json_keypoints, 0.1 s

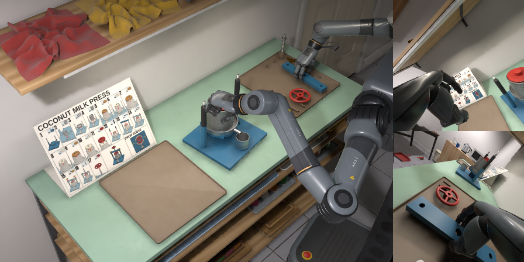R 514 -385 813, 0 2 -100, 26 97 1, 34, tips 17 21 123, 26 71 125, 6 72 125, -13 42 57. L 490 398 1162, 34 0 -94, -94 0 -34, 24, tips 17 -18 124, 26 -74 125, 6 -44 75, -13 -40 66. Base. Camera -144 1377 2236, 42 -57 -70, -81 -59 0
{"right": {"points": [514.9, -386.7, 932.9, 507.3, -411.1, 812.5, 521.5, -358.7, 813.3], "thumb": [16.8, 20.7, 123.4], "index": [25.8, 71.4, 124.5], "middle": [5.6, 71.5, 124.7], "ring": [-13.4, 41.8, 57.2]}, "left": {"points": [449.7, 398.4, 1275.2, 469.5, 398.3, 1154.8, 510.9, 398.1, 1169.7], "thumb": [16.7, -18.4, 123.6], "index": [26.0, -73.9, 124.8], "middle": [5.6, -43.9, 74.9], "ring": [-13.1, -40.4, 66.4]}, "base": [0.0, 0.0, 0.000]}

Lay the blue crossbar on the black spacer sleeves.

{"right": {"points": [517.4, -374.0, 961.8, 511.0, -391.9, 841.7, 522.5, -353.9, 842.0], "thumb": [19.6, 46.6, 116.2], "index": [24.8, 58.7, 121.6], "middle": [5.6, 57.9, 120.5], "ring": [-13.4, 42.2, 56.4]}, "left": {"points": [448.5, 399.4, 1275.3, 468.2, 399.2, 1154.9, 510.1, 399.0, 1169.9], "thumb": [16.8, -17.8, 123.6], "index": [25.4, -73.5, 124.8], "middle": [5.6, -43.9, 75.0], "ring": [-13.2, -40.4, 66.5]}}
